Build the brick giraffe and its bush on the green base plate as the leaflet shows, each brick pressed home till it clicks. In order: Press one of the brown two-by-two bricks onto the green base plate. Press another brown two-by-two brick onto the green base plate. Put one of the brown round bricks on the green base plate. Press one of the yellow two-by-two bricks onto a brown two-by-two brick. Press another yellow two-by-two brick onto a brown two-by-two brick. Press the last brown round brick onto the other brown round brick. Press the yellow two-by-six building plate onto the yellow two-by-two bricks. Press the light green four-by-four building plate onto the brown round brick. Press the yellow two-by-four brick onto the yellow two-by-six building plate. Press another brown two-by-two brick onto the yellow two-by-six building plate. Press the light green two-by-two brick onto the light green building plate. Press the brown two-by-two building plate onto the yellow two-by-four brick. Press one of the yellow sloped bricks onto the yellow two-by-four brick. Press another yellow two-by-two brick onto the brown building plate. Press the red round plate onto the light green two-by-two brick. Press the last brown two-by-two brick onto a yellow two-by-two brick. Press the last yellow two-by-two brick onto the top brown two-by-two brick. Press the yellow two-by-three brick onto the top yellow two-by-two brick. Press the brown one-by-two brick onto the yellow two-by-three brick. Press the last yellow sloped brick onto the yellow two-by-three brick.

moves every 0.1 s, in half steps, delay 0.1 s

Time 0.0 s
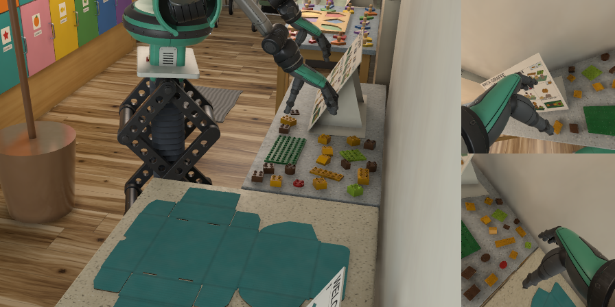C526 R552653628500600501599500513096t515488623i521606624m504606625r487607622l472604602e470545623 L563650724500600501401500488096t515512623i521394624m504394625r487393622l472396602e525608806

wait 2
Li501500500r500511501l500502501
Li502500500m501500500r500542494l502524507
Lm502500500r502564467l506554496
Li502500500r503552448l507562468
Lr502523455l504538454
Lr501503475l502512463
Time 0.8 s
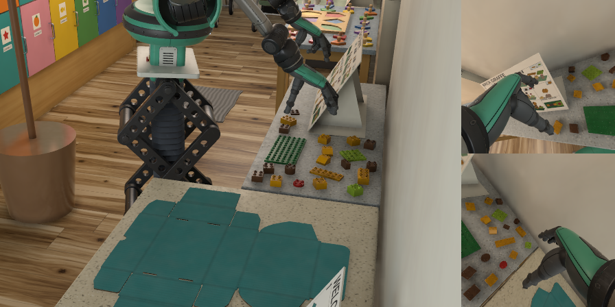C526 R552653628500600501599500513096t515488623i521606624m504606625r487607622l472604602e470545623 L563650724500600501401500488096t515512623i523394624m506394625r489457592l477449598e525608806

Ll500499483
Li500502501r500500496l501500495
L495514502500502500500t500494501i500509501m500506500l500500498
L487536502500506500500t500489501i500514501m500512500
L479564504500512500500t500489501i500512500m500512500l500500499
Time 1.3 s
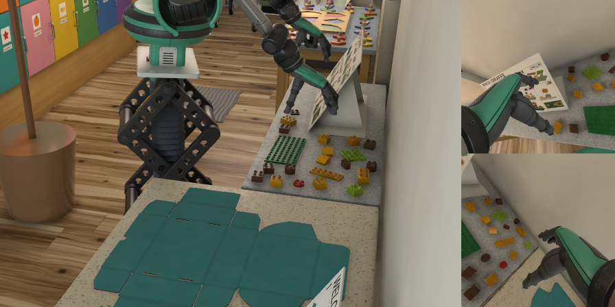C526 R552653628500600501599500513096t515488623i521606624m504606625r487607622l472604602e470545623 L563650724500600501401500488096t515512623i524395625m506394625r490460566l479461561e525609806

L472584505500520500500t500487500i500510499m500512500
L468596505500526500500t500487500i500510500m500512500e481534530
L466600504498530499500t500489500i500505500m500511500e478532531
L468602505497530501500t500494500i500504500m500505500e476534530
L467602506499530502500t500499500m501500500e475536527
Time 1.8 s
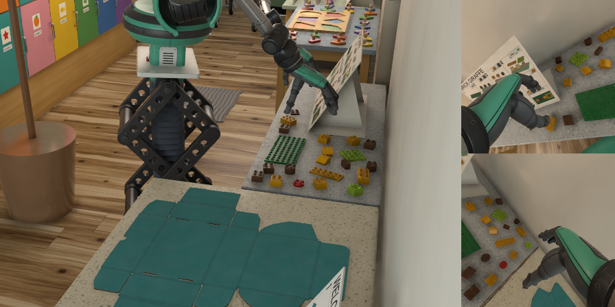C526 R552653628500600501599500513096t515488623i521606624m504606625r487607622l472604602e470545623 L556670725501600501400500505064t515493624i524415625m506413625r490460566l478461560e520617812

L469596506500528500500t500494500i500505500m500502500r500500499l501500499e478534519
L475588504498522499500t500499500i500501500m500502500r500500501l501500500e481530512
L482572504497514501500t500495500i500503500m500503500r500500499
L492554502500508500500t500502500i500499500m500501500r500500501
L496532500500504500500i500499500
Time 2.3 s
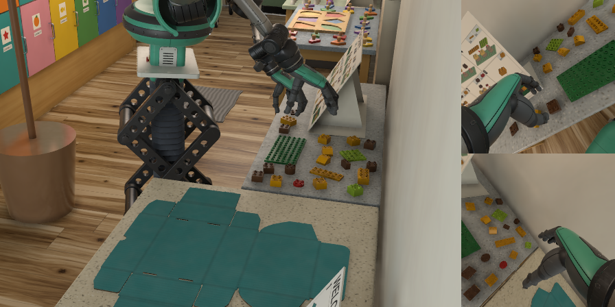C526 R552653628500600501599500513096t515488623i521606624m504606625r487607622l472604602e470545623 L548697726500600500404500529053t515487624i524419625m506418625r490460566l479461559e515626816

hold
L500502500
hold
Lt500499500i500501500m500501500
L498508499t500495500i500505500m500505500
L498524495500502500500
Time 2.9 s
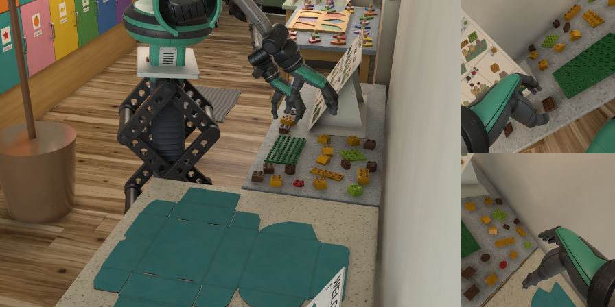C526 R552653628500600501599500513096t515488623i521606624m504606625r487607622l472604602e470545623 L548702726500600500405500531055t515488624i524418625m506419625r490460566l479461560e514628816

L498534495t500495500i500505500m500505500
L499536497t500496500i500505500m500505500
L498528499t500496500i500505500m500505500e497508494
L498514499t500496500i500505500m500505500
Lt500496500i500505500m500505500
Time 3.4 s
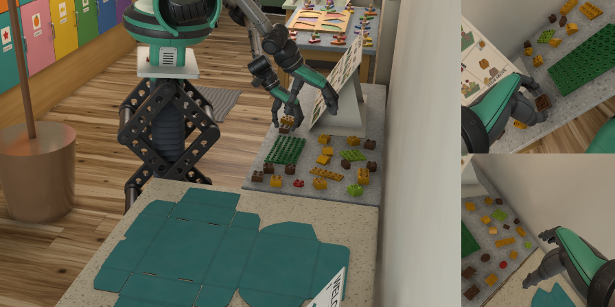C526 R552653628500600501599500513096t515488623i521606624m504606625r487607622l472604602e470545623 L547709725500600500405499532040t515481624i524427625m506427625r490460566l479461560e513631814

Lt500496500i500505500m500505500
Lt500496500i500505500m500505500
Lt500496500i500505500m500505500
Lt499500500i500505500m500502500
Lt500492498i499503499m500503498r500500499
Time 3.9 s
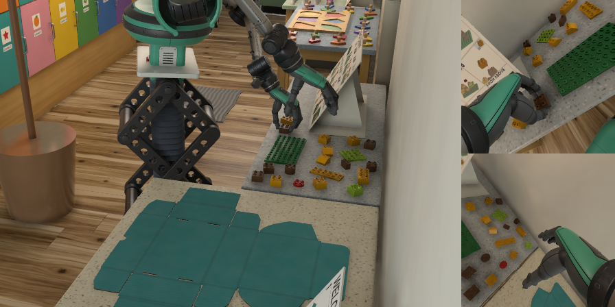C526 R552654628500600501599500513096t515488623i521606624m504606625r487607622l472604602e470545623 L547710725500600500405500532029t515477625i524433626m506433626r490460566l479461560e513631814

Lt501479494i499507497m500508496r500500497l500500498
L499484502t503468489i498512495m500513494l500500497
L501458503500498500500t503469489i498514495m499514494r500500497
L496448528500486500500i498515496m499515494r500500497l501500497
L486456566500468500500r500500497e484484548
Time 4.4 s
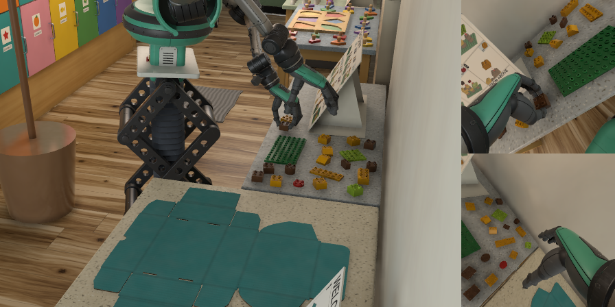C526 R552653628500600501599500513096t515488623i521606624m504606625r487607622l472604602e470545623 L547707725500600500405500532026t515475624i524434625m507434625r490460564l479461557e513630815

L480474597500452500500r500500497l501499498e469492558
L477488609500442500500i498515495r500500497l500500498e459502557
L478498607500442500500e457504552
L480504597502448501500r500499497l500500498e460502546
L482504580502462501500e465500538
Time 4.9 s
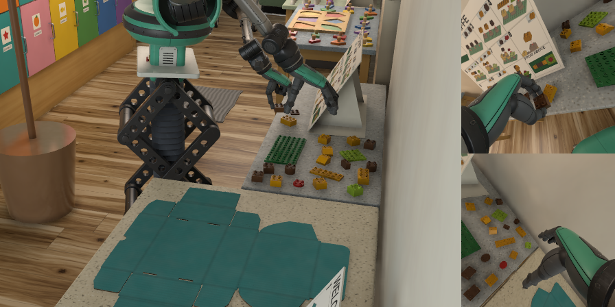C526 R552653628500600501599500513096t515488623i521606624m504606625r487607622l472604602e470545623 L543699749500600499400500490026t515475624i523434625m506434625r490460559l479461554e505628829

L489502560502474501500e472496530
L493504537502486501500r499499499l500499499e483496518
L497502517
L498500503
Lt504471490r500499499l500499499
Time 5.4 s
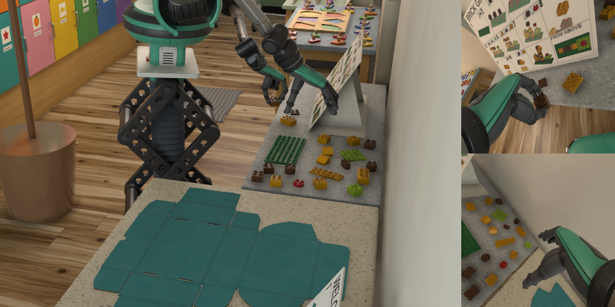C526 R552653628500600501599500513096t515488623i521606624m504606625r487607622l472604602e470545623 L540700762500600500405500470026t515475624i523434625m506434625r490459557l478460552e499627836

hold
B500500498
B500501492
B499503484
B499504475
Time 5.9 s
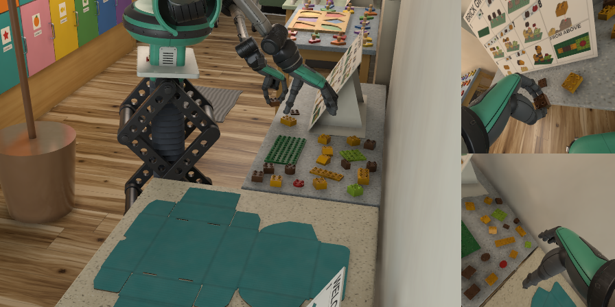C526 R551653627500600501599500512096t515488623i521606624m504606625r487607622l472604602e469545623 L540700762500600500404500471026t516475624i523434625m506434625r490458556l478459551e500627836

B499505467
B499507460
B498508453
B498509445
B498510439
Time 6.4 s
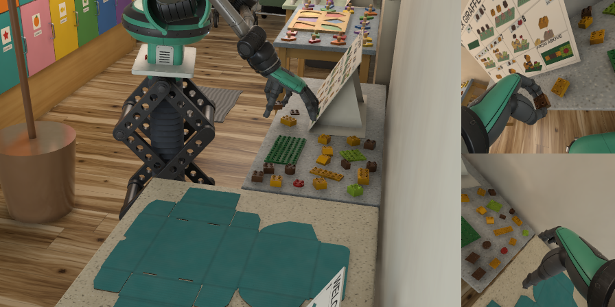C526 R536654618500600501600500499096t515488623i521606624m504606625r487607622l472604602e454545626 L542700753500600500401500483026t516475624i523434625m506434625r490458556l478459551e512627832

B498511434
B498512429
B498512424
B498513421
B498513418
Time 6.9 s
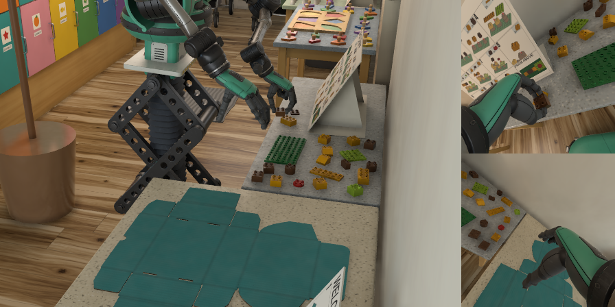C526 R504653608501600501596500474096t515488623i521606624m504606625r487607622l472604602e426545635 L544700737500600500400500508026t516475624i523434625m506434625r490458556l478459551e534627820

Lt502470490m499514495r500499500 B498514417
B498514416
B498514416
B498514416
B497513418
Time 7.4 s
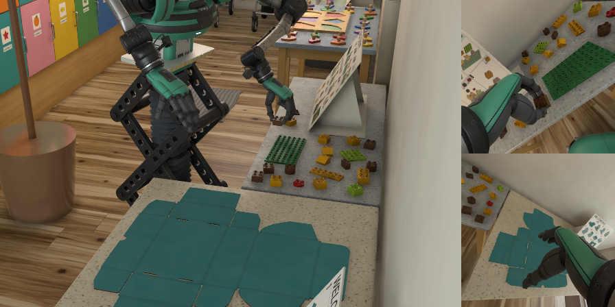C526 R463653606501600500584500446096t515488623i521606624m504606625r487607622l472604602e397545656 L540700717500600500408500538026t515475624i523434625m506434625r490457556l478459551e556627799

B497513420
B498512424
B498512428
B498511433
B498511438
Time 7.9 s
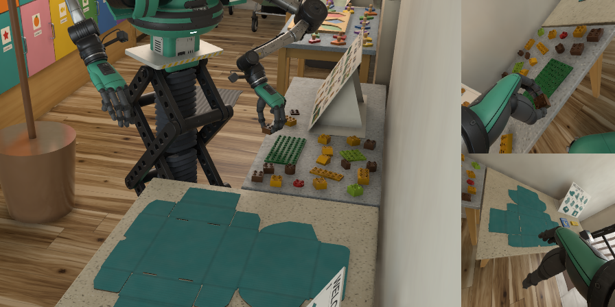C526 R425653616501600500565499424096t515488623i521606624m504606625r487607622l472604602e376545682 L531700700500600500423500563026t515475624i523434625m506434625r490457556l478459551e570627774

B499509444
B499508451
B499507458
B498506465
B499504474
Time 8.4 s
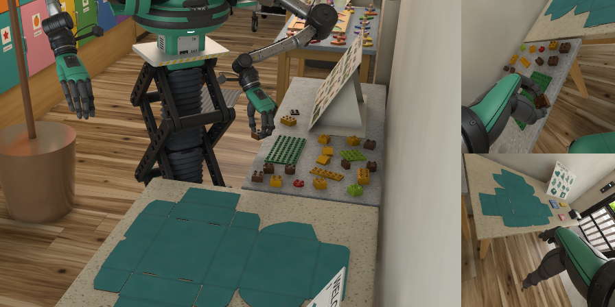C526 R402653629501600500548499412096t515488623i521606624m504606625r487607622l472604602e367545704 L522700690500600500437500577026t515475624i523434625m506434625r490457556l478459551e576627755

B499503482
B500501490
hold
hold
hold
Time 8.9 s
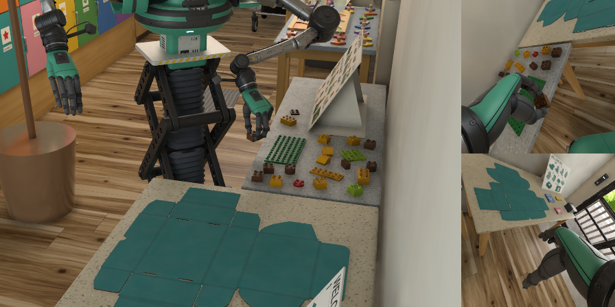C526 R395653634501600500543499410096t515488623i521606624m504606625r487607622l472604602e365545710 L519700687500600500442500581026t515475624i523434625m506434625r490457556l478459551e576627749

hold
hold
L519496511500492500500
L540494523500482500500
L564492534500468500500
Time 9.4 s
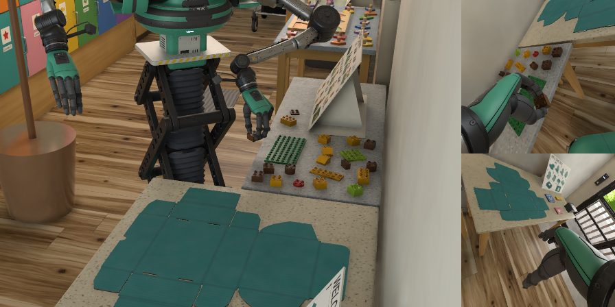C526 R395653633501600500543500410096t515488623i521606624m504606625r487607622l472604602e365545710 L521700688500600500440500580026t515475624i523434625m506434625r490457556l478459551e577627750

L578490542500456500500e523484550
L584492547499448502500e522480551
L584492547499446502500e519482552
L578498544502452501500e515484547
L567504536502462501500e511486538
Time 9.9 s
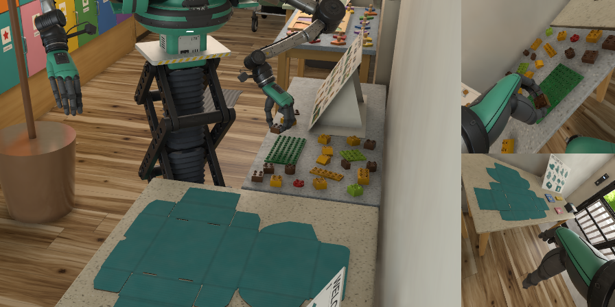C526 R395653633501600500543500410096t515488623i521606624m504606625r487607622l472604602e365545710 L540697699499600499413500550026t515475624i523434625m506434625r490457556l478459551e582623764

L544516523500474500500
L521524512501486498500
L507516504
hold
L500500500500500500500
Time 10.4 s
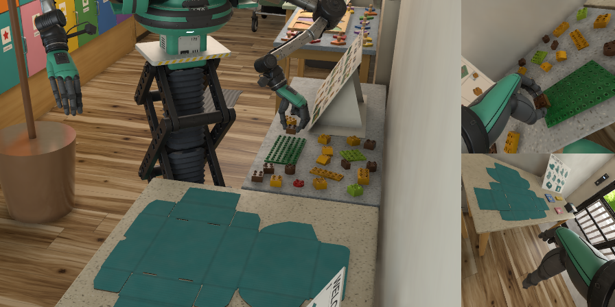C526 R395653633501600500543500410096t515488623i521606624m504606625r487607622l472604602e365545710 L551701704499600499405499531026t515475624i523434625m506434625r490457556l478459551e584622769

hold
L500502500
L498514496499500497500
L495526493499502497500
L497526494499502497500
L499520497t502471490m500514494
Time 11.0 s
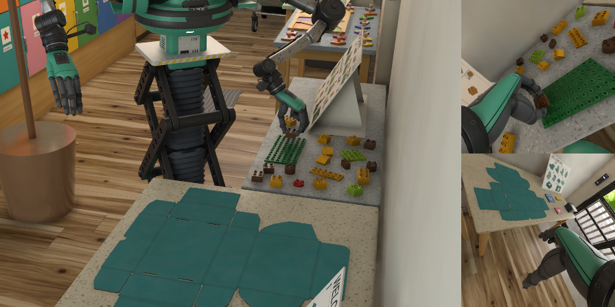C526 R395653633501600500543500410096t515488623i521606624m504606625r487607622l472604602e365545710 L550705703500600499405501532026t515475624i523434625m506434625r490457556l478459551e583624768

L499514502
L499512502
L500514500
L500520500
L500524500
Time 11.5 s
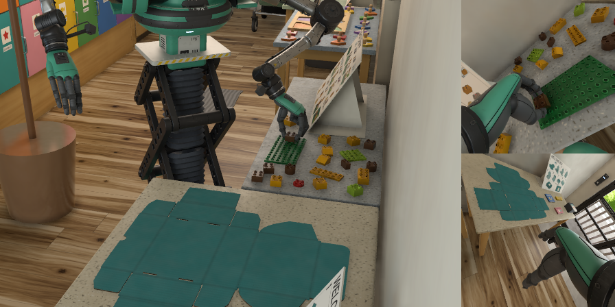C526 R395653634501600500543499410096t515488623i521606624m504606625r487607622l472604602e365545710 L550708703501600498405502532026t514475624i523435625m506435625r490457556l478459551e582626767

L500528500t504470490
hold
hold
L499518502
L499514502
L499514502
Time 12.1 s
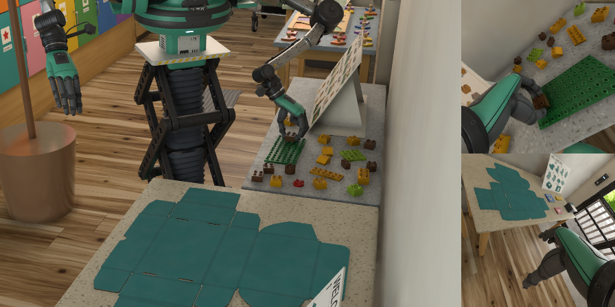C526 R395653634501600500543499410096t515488623i521606624m504606625r487607622l472604602e365545710 L550708703501600498405502531025t514475624i523435625m506435624r490457556l478459551e582626767

hold
L499514502
hold
L499512502
L499504502
L499496502
L498494499503498499500
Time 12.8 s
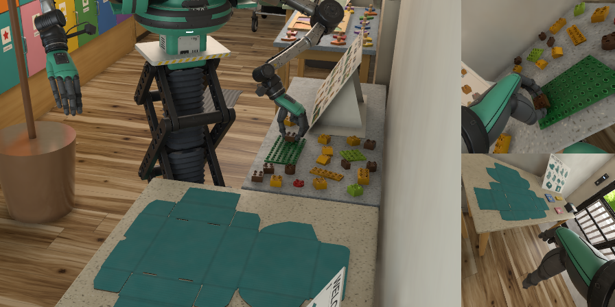C526 R395653633501600500543500410096t515488623i521606624m504606625r487607622l472604602e365545710 L550708703501600499405502532026t515475624i523435625m506435624r490457556l478459551e582626767

hold
L498502499501498498500
L500506500500498500500
L500506500
L500506500e500496496
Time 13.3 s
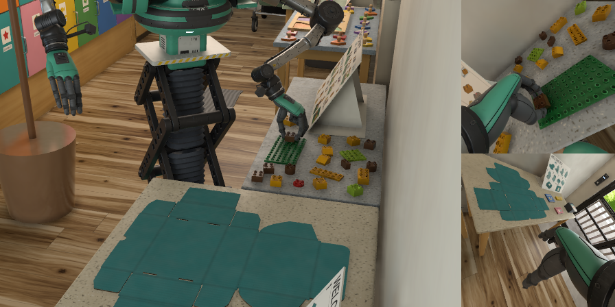C526 R395653633501600500543500410096t515488623i521606624m504606625r487607622l472604602e365545710 L550708703502600500405502530026t515475624i523435625m506435624r490457556l478459551e581627766

L500508500
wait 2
L502504501
L502506501
L502512501
L502518501
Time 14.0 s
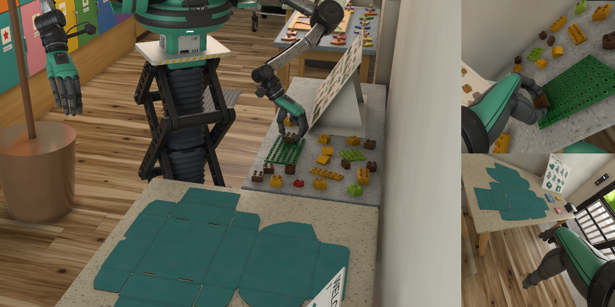C526 R395653633501600500543500410096t515488623i521606624m504606625r487607622l472604602e365545710 L550708703502600500405502530026t515475624i523435625m506435624r490457556l478459551e581626765

L502520501
L502524501
hold
hold
L501520503
L501514503
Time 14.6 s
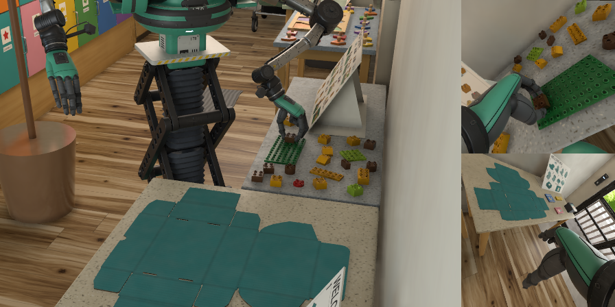C526 R395653634501600500543499410096t515488623i521606624m504606625r487607622l472604602e365545710 L550709703501600499405501530026t514475624i523435625m506435624r490457556l478459551e581626765

hold
hold
hold
L501506503t502484496i499507498m500507498
L501500503t500501500i500501500m500501500
L502498501i500499500m500499500
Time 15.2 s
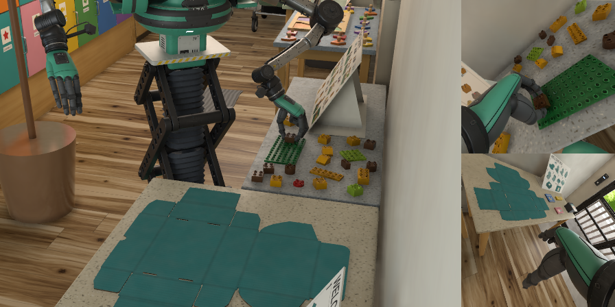C526 R395653633501600500543500410096t515488623i521606624m504606625r487607622l472604602e365545710 L550708703501600500405501530026t515476624i523434625m506434625r490457556l478459551e581626766

L500494500t499501500i500499500m500499500
L499472502500500500500t500501500i500498500m500498500
L499452502501502503500t500502500i500497500m500497500
L499464502t500504500i500494500m500494500r500502503l500500502
Lm500494500r500503504l500501503
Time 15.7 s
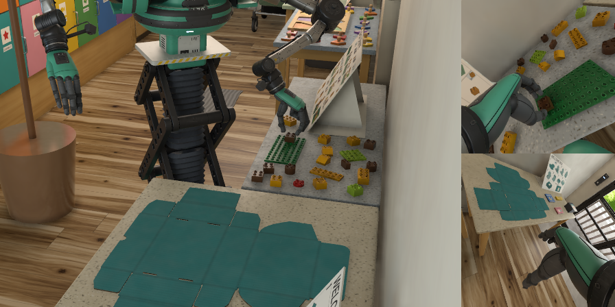C526 R395653633501600500543500410096t515488623i521606624m504606625r487607622l472604602e365545710 L550702703500600500405500531033t514479624i523431625m506431625r490457556l478459551e582624767

Lt501502500i500496500r500502506l501502506
L500500500t501500500
Lt501495500i500502500m500502500r500500506l501501505
Lt500494500i500504500m500504500
Lm500504500l500500502
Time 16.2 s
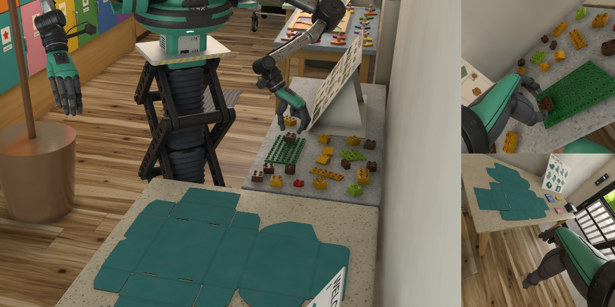C526 R395653633501600500543500410096t515488623i521606624m504606625r487607622l472604602e365545710 L550702703500600500405500531039t515481624i523427625m506426625r490460563l479461557e583624768

Lt500496500i500504500m500504500
Lt500496500i500504500m500504500
Lt500496500i500504500m500504500
Lt500496500i500504500m500504500
Lt500496500i500504500m500504500
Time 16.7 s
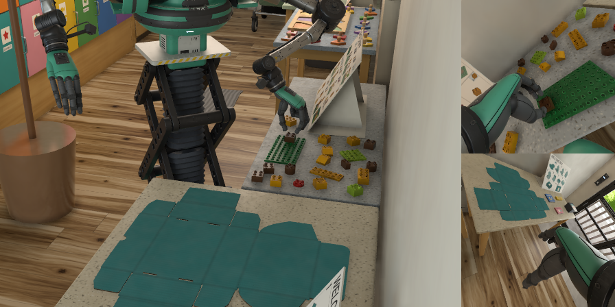C526 R395653633501600500543500410096t515488623i521606624m504606625r487607622l472604602e365545710 L550702703500600500405500531024t515473624i523434625m506433625r490460566l478461559e583624768

Lt500496500i500504500m500504500
Lt500496500i500504500m500504500
Lt500496500i500504500m500504500
Lt500496500i500504500m500504500
Lt500496500i500504500m500504500
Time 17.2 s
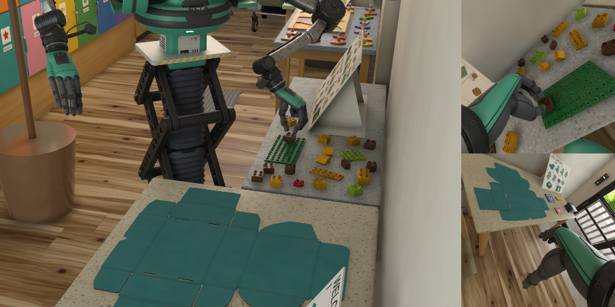C526 R395653633501600500543500410096t515488623i521606624m504606625r487607622l472604602e365545710 L550702703500600500405500531012t515467624i523440625m506440625r490460566l478461559e583624768

Lt500496500i500504500m500504500
Lt500496500i500505500m500504500
Lt500496500i500505500m500504500
Lt500496500i500505500m500505500
Lt500495500i500504500m500505500
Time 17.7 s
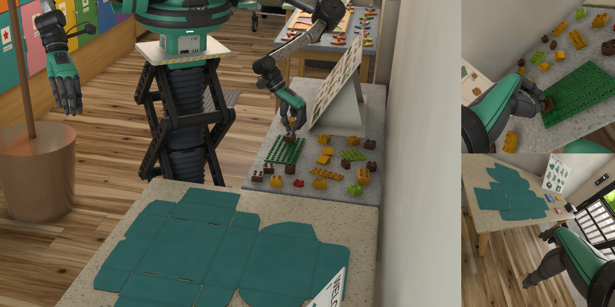C526 R395653633501600500543500410096t515488623i521606624m504606625r487607622l472604602e365545710 L550702703500600500405500531000t515461624i524447625m506446625r490460566l478461559e583624768

Lt500496499i500502499m500502499
L502506501t501486495i498507497m499506497r500500498l500500498
L503516499t502476489i497512495m499511494r500500497l501500497
L500522500t502484494i498509497m499507497r500500497
L497522501t501494498i499504499m500502499r500500497l501499497e498506492
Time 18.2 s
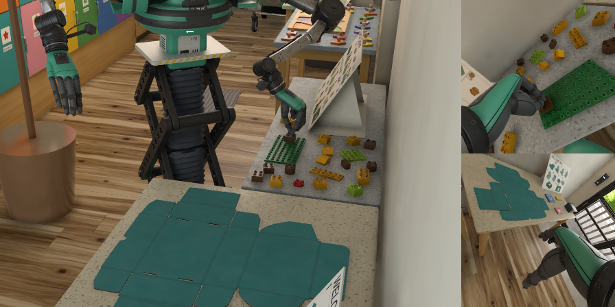C526 R395653633501600500543500410096t515488623i521606624m504606625r487607622l472604602e365545710 L550704703500600500405500531000t515456623i524450625m506450624r490460564l479461557e582624767

L494524503t500499499i499500500m500499500r500500497e496506491
L494528503i500499500m500499500r500500497l500500498
L496528502r500499498l500499498
L495526504502500504500l500500499
L493518505t500496499i501498501
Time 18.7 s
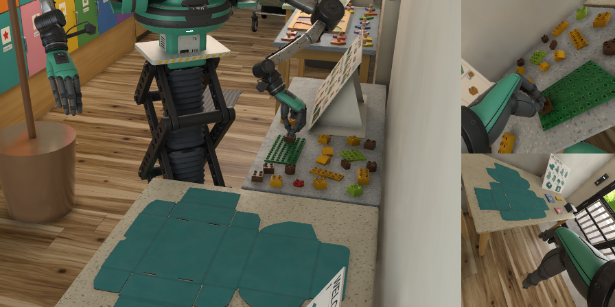C526 R395653634501600500543499410096t515488623i521606624m504606625r487607622l472604602e365545710 L551704703502600499405502530000t514459624i523452624m506450624r490459560l479460554e582624767

L493508505l500500501
L494496503t500497499i501499501r500500501
L497480501
L501458498
L502448501
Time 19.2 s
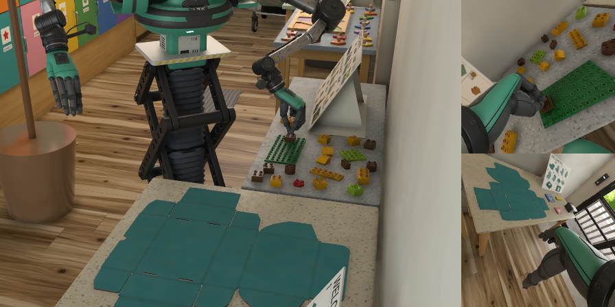C526 R395654633501600500543500410096t515488623i521606624m504606625r487607622l472604602e365545710 L550701703500600500405500530000t515458624i524449626m506449624r490459561l478459555e583624767

L500466500
Lm500501500
L500500500i499502499
hold
L499500497500502500500
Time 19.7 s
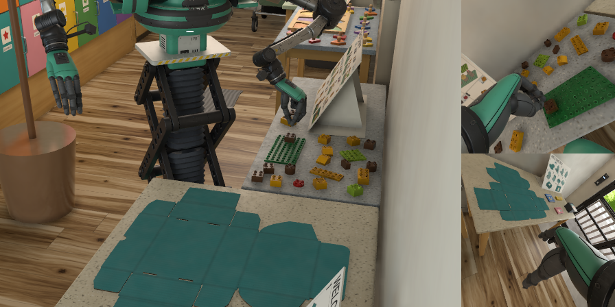C526 R395653633501600500543500410096t515488623i521606624m504606625r487607622l472604602e365545710 L550695703500600500405500530000t515458624i524450625m506449625r490459561l478459555e584621769

L489500478500510500500t499505500i501495501m501494501r500500501l500501501
L479498456500520500500t499517501i501482501m501485501r500500502l500500502e496502463
L469498432500534500500t500522501i502474501m501475501r500500504l500500502
L463498415500548500500t500522500i500482500m500480500l500500502
L460498408500558500500t500513500i499488499m500487500l500500502
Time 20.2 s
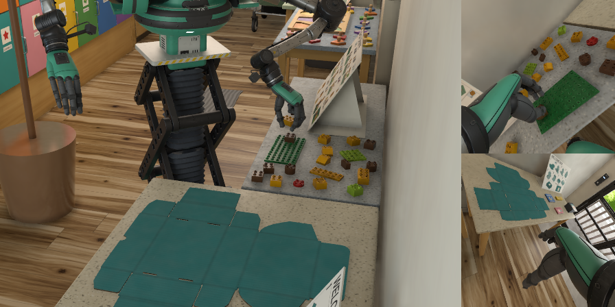C526 R395653634501600500543500410096t515488623i521606624m504606625r487607622l472604602e365545710 L546695695500600500410500544021t514471624i525435626m507436626r490459563l478460556e583622762

L460498408500564500500t500506500r500500502
L461498411497566501500e492486461
L460498416497568501500t501500500r500501501e493482464
L462498417497568501500l501501501e491482463
L461498414499568502500e489484459
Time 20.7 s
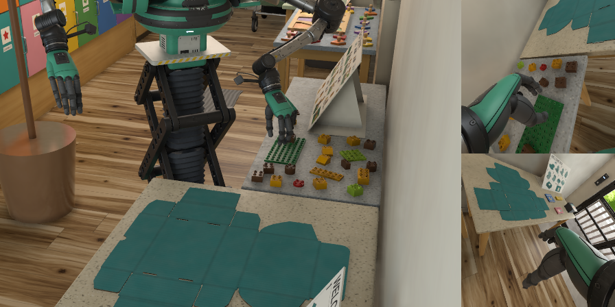C526 R395653633501600500543500410096t515488623i521606624m504606625r487607622l472604602e365545710 L534695669501600501454500589046t514484624i524423625m507423626r490460566l478460558e580620751

L462498409499566502500e483484449
L460500408497564501500e474484440
L461506414497554501500
L467510424496542502500
L477520450498528503500
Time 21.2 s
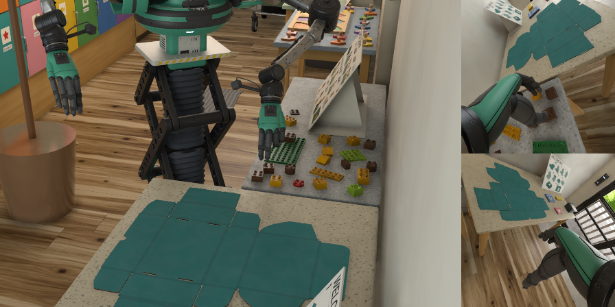C526 R395653633501600500543500410096t515488623i521606624m504606625r487607622l472604602e365545710 L524696646501600501508499600046t515484624i524423625m507423626r490460566l479461559e574616736

L490524473497516501500
L496518491
hold
hold
hold
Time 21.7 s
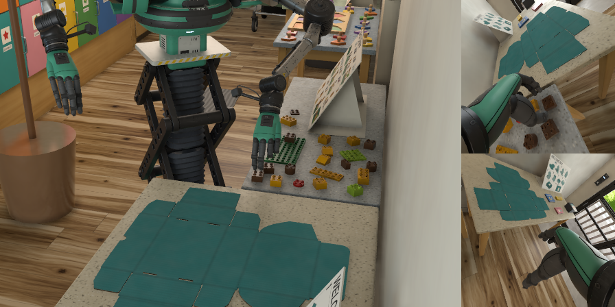C526 R395653633501600500543500410096t515488623i521606624m504606625r487607622l472604602e365545710 L522700641500600500518500598046t515484624i524423625m507423626r490460566l479461559e569617730

L496522495
L493542492500502500500
L495544493
L498532495
L500522500
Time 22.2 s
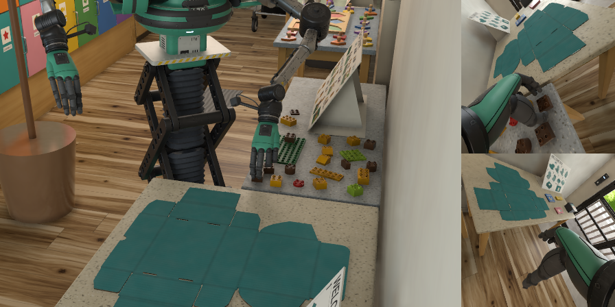C526 R395654633501600500543500410096t515488623i521606624m504606625r487607622l472604602e365545710 L520708639500600500519500598046t515484624i524423625m507423626r490460566l479461559e566621728

L500512500
Le498496496
L500502500
hold
hold
